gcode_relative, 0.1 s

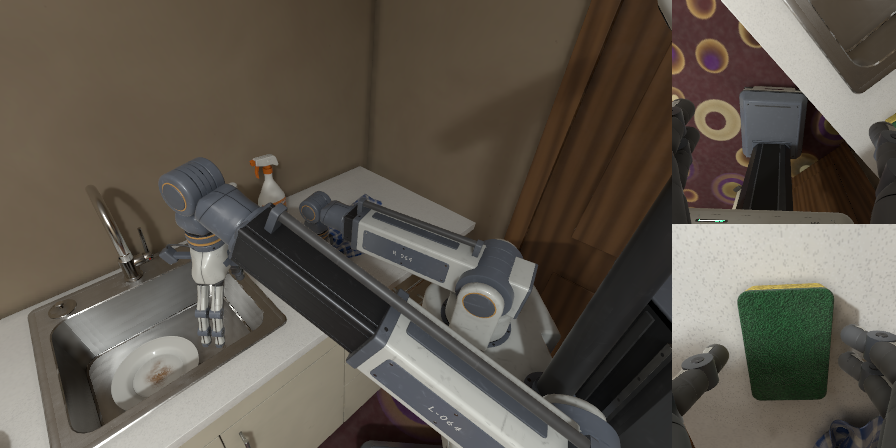R 423 -376 948, -2 1 -100, 69 -73 -2, 84, tips 0 -51 145, 12 50 146, -12 50 147. L 552 -57 1191, 0 0 -100, 0 -100 0, 126, tips 0 75 145, 12 -74 147, -12 -74 147. Camera 323 340 1675, 6 -80 -60, -100 -7 -1

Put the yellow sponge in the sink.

T1 G91 G1 X-0.3 Y-0.2 Z-2.7 A0.0 B0.0 C0.0 S84.9
